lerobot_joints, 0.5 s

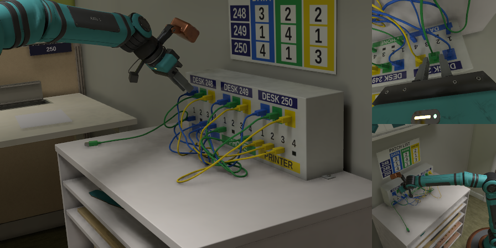R joints -17 13 87 -30 48 48, 898 165 164, 64 -20 -74, 29 96 0, 25. Camera -194 -963 436, 67 70 -24, 71 -70 -6
{"j1.pos": -16.8, "j2.pos": 12.6, "j3.pos": 86.9, "j4.pos": -30.3, "j5.pos": 47.9, "j6.pos": 47.8, "grip.pos": 23}

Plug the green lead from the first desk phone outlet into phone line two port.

{"j1.pos": -25.9, "j2.pos": 2.5, "j3.pos": 98.2, "j4.pos": -31.7, "j5.pos": 47.4, "j6.pos": 50.3, "grip.pos": 23}
